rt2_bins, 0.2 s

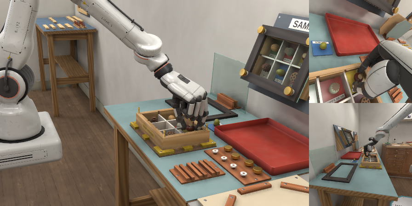R 593 -224 60, 5 -2 -100, 70 -71 5, 13, tips 21 43 176, 22 91 178, 9 64 89, -15 61 79, -31 60 72. Base. Camera 19 -1267 555, 37 87 -33, 92 -39 1

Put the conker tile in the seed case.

0 126 129 122 124 117 128 255 128 128 128 128 128 128 128 128 128 128 128 128 128 128 128 128 128 128
